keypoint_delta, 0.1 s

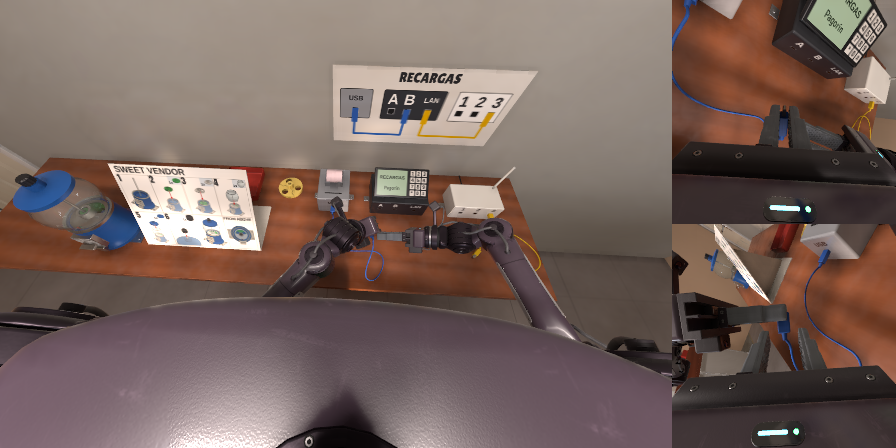R 142 616 294, -91 37 21, 42 77 47, 34. L 99 617 317, 43 77 47, 83 -54 12, 10. Base. Camera 768, 0 88 48, 100 0 0

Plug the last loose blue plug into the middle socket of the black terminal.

R485506504500500500500499500 L500500500492505499508494501 B500500500
